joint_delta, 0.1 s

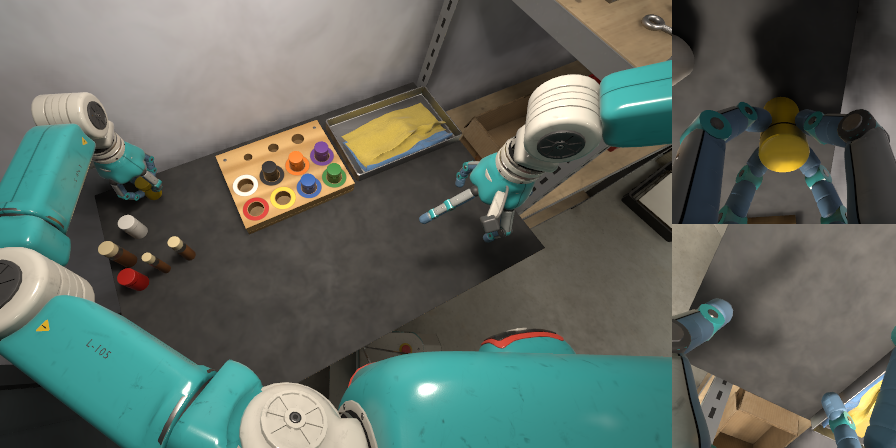R joints 137 26 -115 101 138 -53 55, 370 1 171, 1 0 -100, 95 30 1, 92, tips 0 -53 123, 96 0 108, 0 52 123, -96 0 109. L joints 48 81 -49 62 -89 80 64, 464 641 44, 5 2 -100, 30 95 3, 27, tips 0 20 123, 21 0 123, 0 -21 123, -20 0 123. Torso joints 403. Base. Camera 122 248 642, 41 -3 -91, 2 -100 4

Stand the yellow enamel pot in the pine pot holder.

R500500500501500500500501t500500500i500500500m500500500r499500499 L506507502505502510501485t500492497i489500496m500511496r508500497 B500500500
